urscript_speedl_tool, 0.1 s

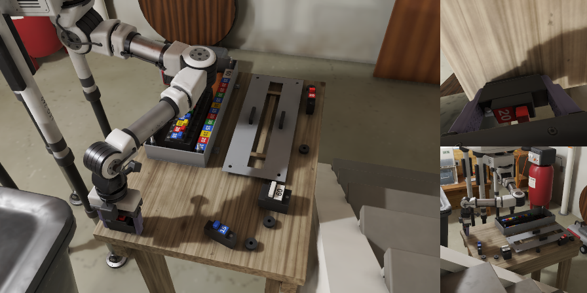R -271 835 495, -2 99 -11, 97 0 -24, 75. Base. Camera 856, -3 74 67, 100 4 0

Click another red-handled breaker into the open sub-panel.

speedl(in_tool([-0.009, 0.000, -0.080, 0.00, 0.00, 0.00]), a=5)
rq_move(103)
set_base([0.000, 0.000, 0.00])
